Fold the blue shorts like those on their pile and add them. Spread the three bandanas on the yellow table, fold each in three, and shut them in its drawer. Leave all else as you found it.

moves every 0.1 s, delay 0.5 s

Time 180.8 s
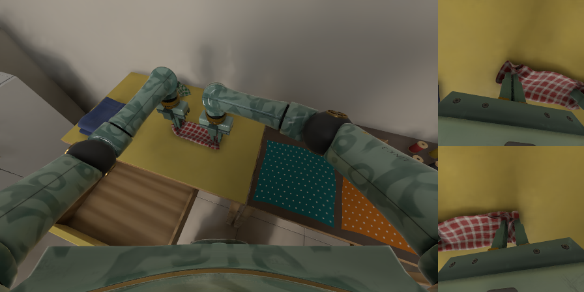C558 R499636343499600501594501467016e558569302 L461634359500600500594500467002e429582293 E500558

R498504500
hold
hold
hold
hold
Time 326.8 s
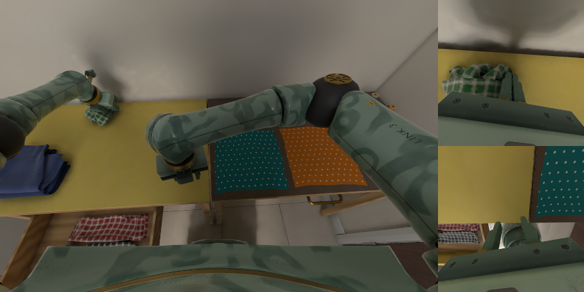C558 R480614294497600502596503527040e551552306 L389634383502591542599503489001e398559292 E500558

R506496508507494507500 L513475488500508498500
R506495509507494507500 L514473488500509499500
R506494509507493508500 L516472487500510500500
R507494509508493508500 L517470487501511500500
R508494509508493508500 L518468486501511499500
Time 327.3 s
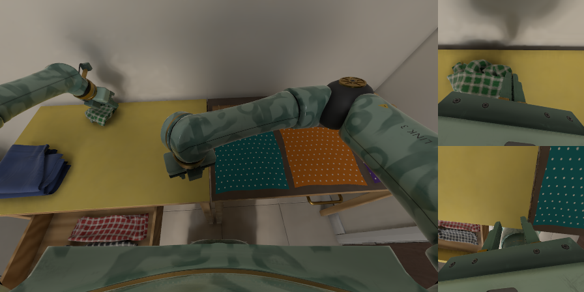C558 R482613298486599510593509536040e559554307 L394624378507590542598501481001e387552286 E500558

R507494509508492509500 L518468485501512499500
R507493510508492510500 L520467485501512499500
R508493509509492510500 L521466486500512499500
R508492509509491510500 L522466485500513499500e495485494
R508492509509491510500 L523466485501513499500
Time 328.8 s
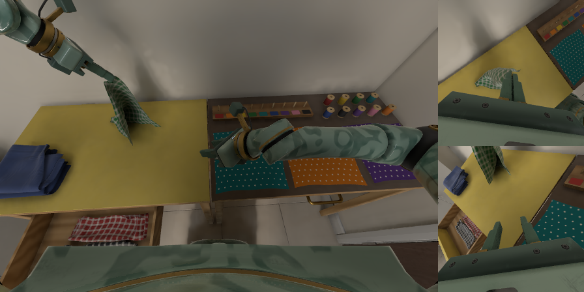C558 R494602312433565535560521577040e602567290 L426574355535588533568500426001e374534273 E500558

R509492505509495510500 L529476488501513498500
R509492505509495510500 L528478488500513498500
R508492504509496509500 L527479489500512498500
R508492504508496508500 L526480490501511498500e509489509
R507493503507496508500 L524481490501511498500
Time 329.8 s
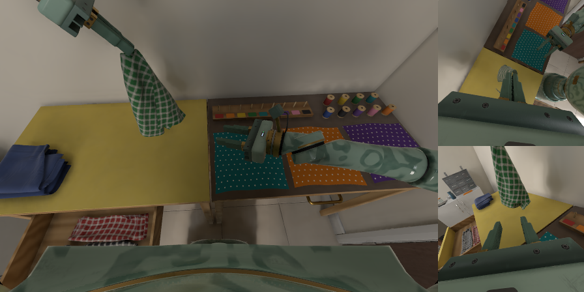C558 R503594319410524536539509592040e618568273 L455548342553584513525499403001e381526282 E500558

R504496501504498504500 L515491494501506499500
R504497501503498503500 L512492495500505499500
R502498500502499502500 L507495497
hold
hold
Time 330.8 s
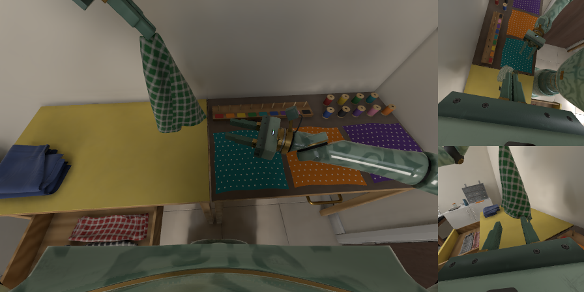C558 R507590321405504530530500595040e620569270 L470539337557582502504500400001e390520289 E500558

B500500551
B500500559
B500500558
B500500549
B500500533
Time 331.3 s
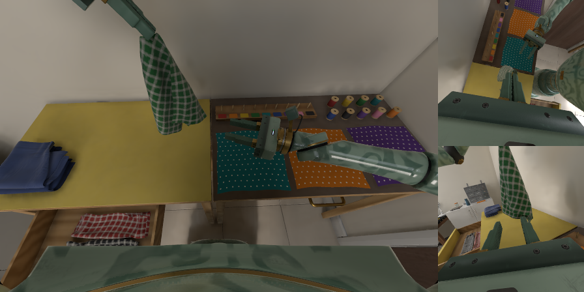C558 R507590321405504530530500595040e621569268 L470539337557582502504500400001e390521291 E500558

B500500515
hold
hold
hold
hold
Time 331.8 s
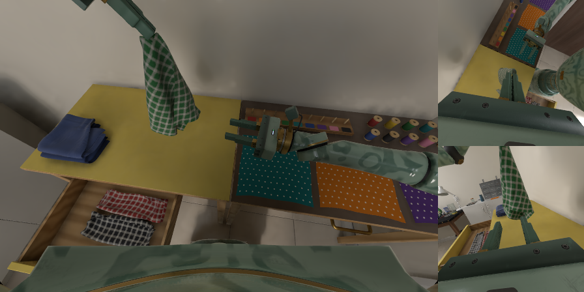C558 R507590321405504530530500595040e621569268 L470539337557582502504500400001e391521291 E500558

hold
hold
hold
hold
hold
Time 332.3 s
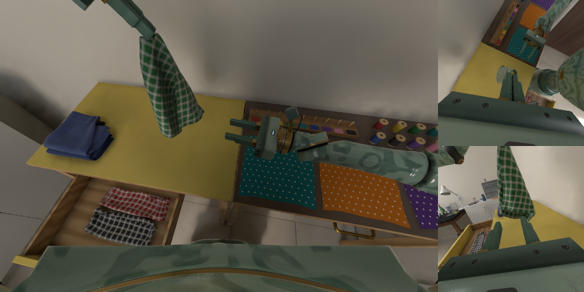C558 R507590321405504530530500595040e620569270 L470539337557582502504500400001e390521289 E500558

hold
hold
hold
hold
hold
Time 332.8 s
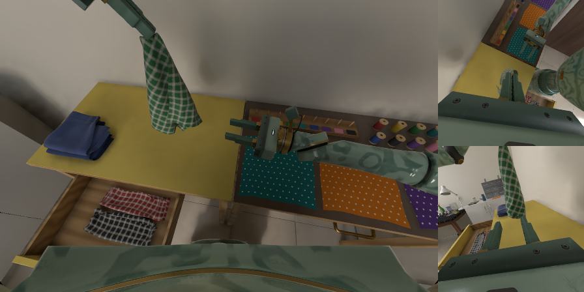C558 R507590321405504530530500595040e620569270 L470539337557582502504500400001e390521289 E500558

hold
hold
hold
hold
hold
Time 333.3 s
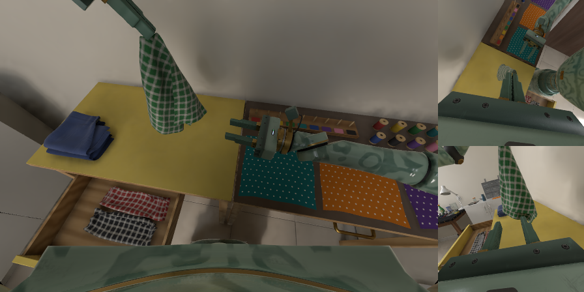C558 R507590321405504530530500595040e620569270 L470539337557582502504500400001e390521289 E500558

hold
hold
hold
hold
hold
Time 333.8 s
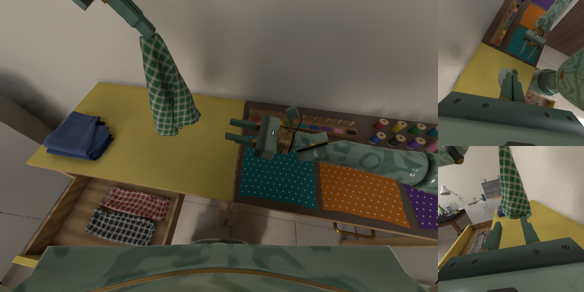C558 R507590321405504530530500595040e620569270 L470539337557582502504500400001e390521289 E500558

hold
hold
hold
hold
hold
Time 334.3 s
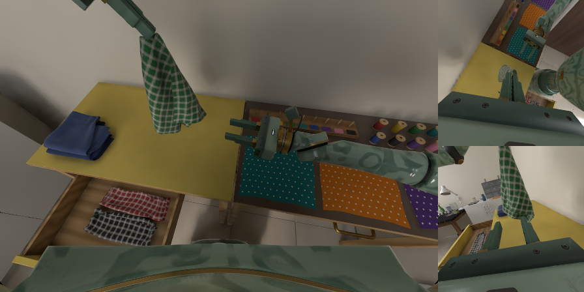C558 R507590321405504530530500595040e620569270 L470539337557582502504500400001e390521289 E500558

hold
hold
hold
hold
hold
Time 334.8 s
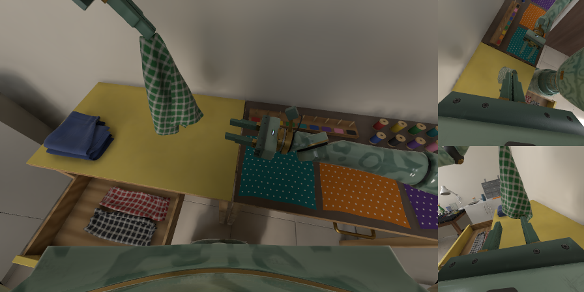C558 R507590321405504530530500595040e620569270 L470539337557582502504500400001e390521289 E500558

hold
hold
hold
hold
hold
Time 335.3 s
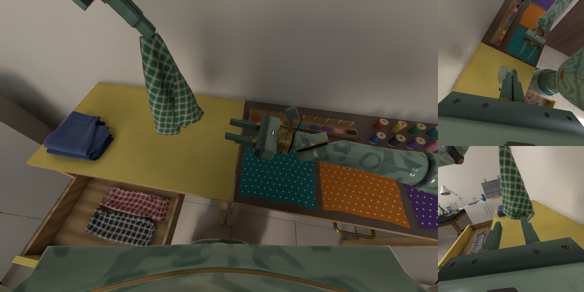C558 R507590321405504530530500595040e620569270 L470539337557582502504500400001e390521289 E500558

hold
hold
hold
hold
hold
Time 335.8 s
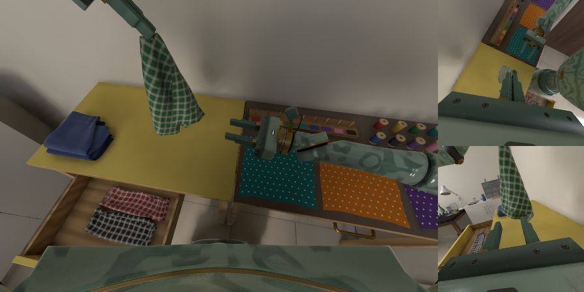C558 R507590321405504530530500595040e620569270 L470539337557582502504500400001e390521289 E500558

hold
hold
hold
hold
hold
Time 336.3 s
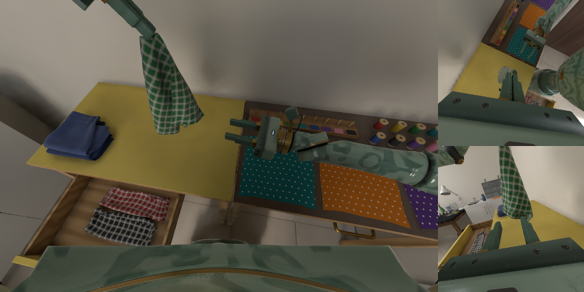C558 R507590321405504530530500595040e620569270 L470539337557582502504500400001e390521289 E500558

hold
hold
hold
hold
hold
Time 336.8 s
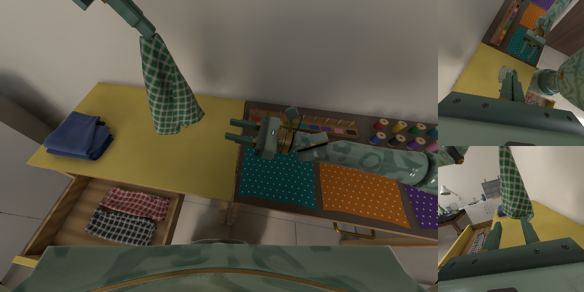C558 R507590321405504530530500595040e620569270 L470539337557582502504500400001e390521289 E500558

hold
hold
R502500499500502500500 L500499500500498500500
R503500499500503500500 L501499501500495500500
R503499499500504500500 L501500502500493500500
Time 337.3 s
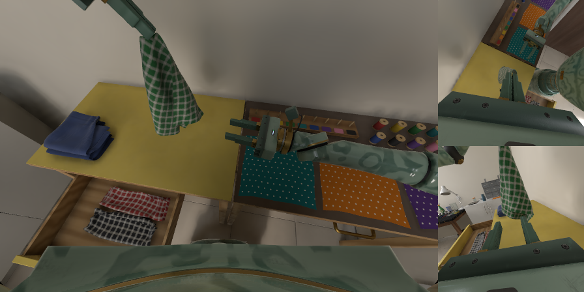C558 R507590321405504530530500595040e620569270 L470539337557582502504500400001e390521289 E500558

R502499500500505500500 L501500503500493500500
R501499500500507500500 L501499504500491500500
R500499501501508500500 L501499504500490500500
R498499500500508500500 L501499504500489500500
R497500501500509500500 L501499505500488500500
R496500502500510500500 L501500506501487500500
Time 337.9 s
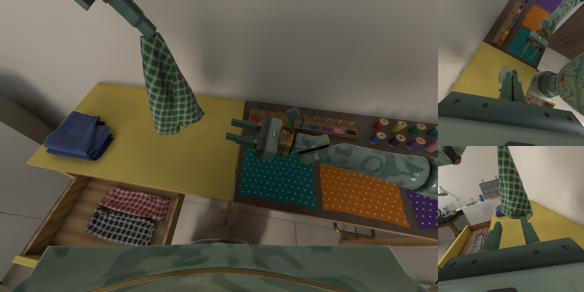C558 R508590321406504534534500594040e621571267 L470539338557582506510500401001e389520289 E500558

R496500502500510500500 L501499506501486499500
R494499502500510500500 L501499505500485499500
R493499502500511501500 L501499505500485500500
R492499503501511501500 L501500506500486500500
R491500503501511500500 L501499506500486500500
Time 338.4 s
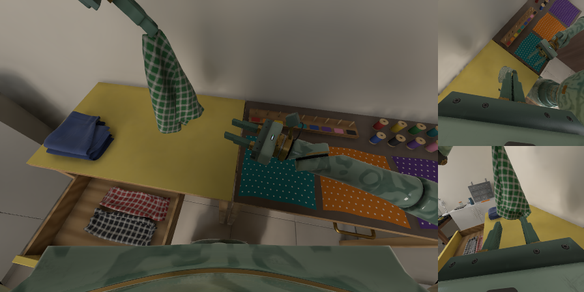C558 R508590321412504547547500588040e618582258 L471539340555582516528500404001e389519288 E500558

R490500503500511500500 L501499506500486500500
R490499502500510500500 L501499505500486500500
R489499502500510500500 L501500505500486500500
R489499503500509500500 L500500505500487500500
R489500503500509500500 L500499504500488500500
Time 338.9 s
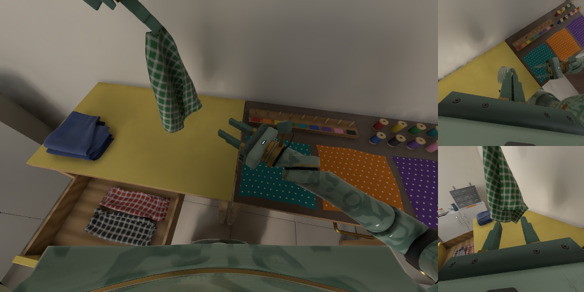C558 R505590323422503562562500578040e606598247 L472539344549582530553500415001e388517287 E500558

R489500503500508500500 L500499503500489500500
R488499502500507500500 L500499503501491500500
R489499502500506500500 L500499503501492500500
R489500502500505500500 L500500502500493500500
R490499501500504500500 L501500502500494500500
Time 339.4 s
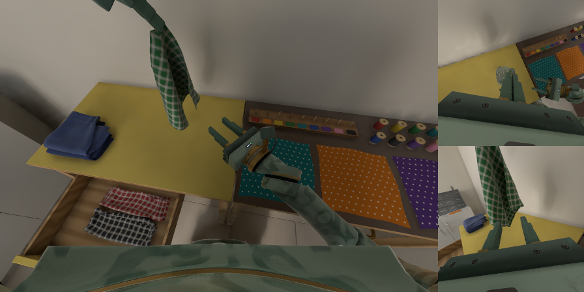C558 R499590325435503576576500565040e586609237 L472539347540582541572500431001e390513287 E500558

R494499500
hold
hold
hold
hold
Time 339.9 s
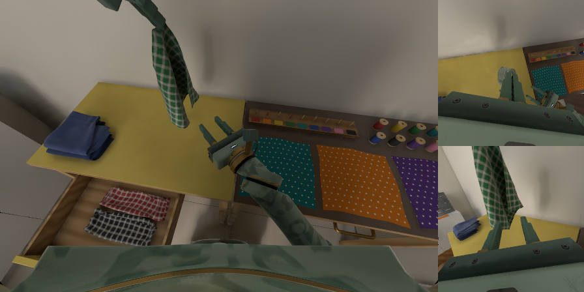C558 R493590326445503583583500555040e569613231 L472539349532582548583500444001e392510288 E500558

hold
hold
hold
hold
R499500504
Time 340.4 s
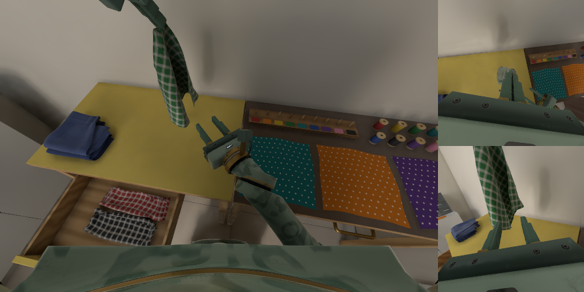C558 R492590326446504584584500554040e566613230 L472539349531582549584500446001e393509288 E500558

R497500508500501500497
R495499512
R494499515500502500500
R493499517
R493499517500502500496
R493499517500502500500
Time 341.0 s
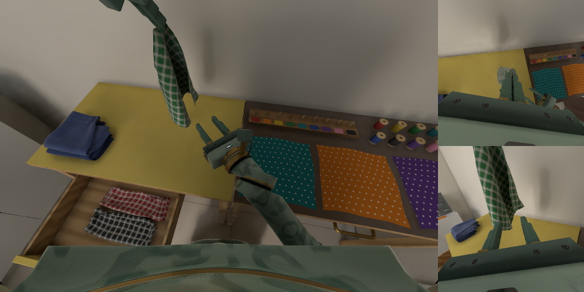C558 R491590327446503584584500554040e566613230 L472539349531582549584500446001e393509288 E500558

R494500516
R495499513500501500500
R497499509
R498499505500501500500
hold
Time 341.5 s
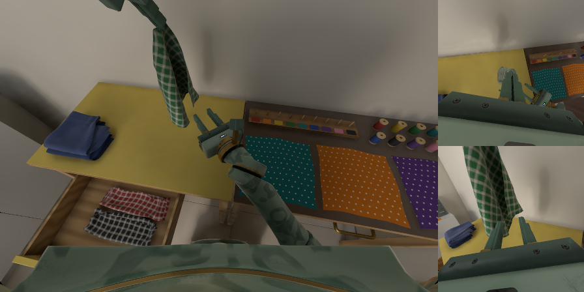C558 R488590334448503586586500552033e560613236 L472539349531582549584500446001e393509288 E500558

hold
hold
R498500503
R496500506
R495499508
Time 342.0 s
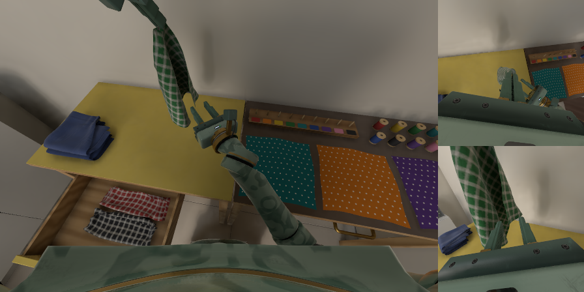C558 R486589342450503587587500550033e555613241 L472539349531582549584500446001e393509288 E500558

R495499508
R495499507
R495499506
R497500504
hold
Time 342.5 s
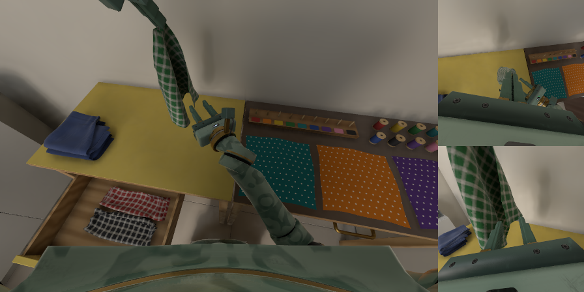C558 R485590344451503587587500549033e554612242 L472539349531582549584500446001e393509288 E500558

hold
R500499499500500500492
hold
hold
R500500500500500500493
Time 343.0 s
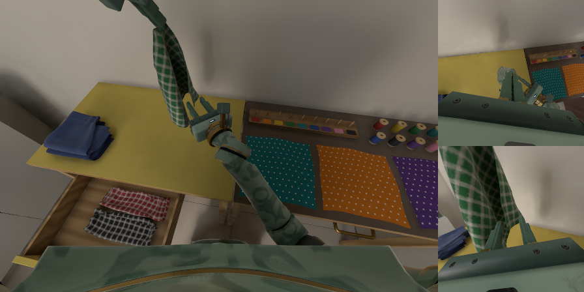C558 R482590347451503587587500549033e552612246 L472539349531582549584500446001e393509288 E500558

hold
R500499499
R500499499500500500493
hold
R499500499500500500495
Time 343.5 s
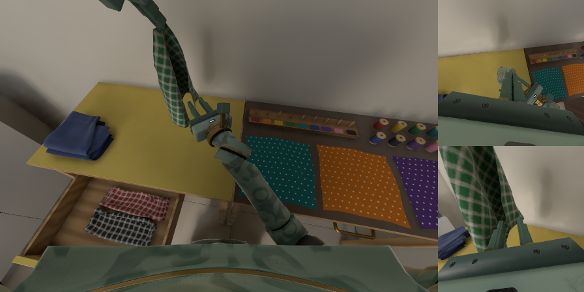C558 R482590347451503587587500549025e552612246 L472539349531582549584500446001e393509288 E500558

hold
hold
R500499500
R500499500500500500495
hold
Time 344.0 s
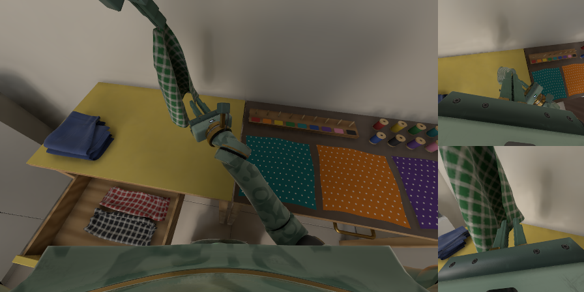C558 R482590347451503587587500549003e552612246 L472539349531582549584500446001e393509288 E500558

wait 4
R502499499499499499500 L498500499500501500500
R504499498498498497500 L497500499500503500500
R504498497497497496500 L497501499500505500500
R505498497496497495500 L496501500500505500500
R506498497496497494500 L495502500500506500500
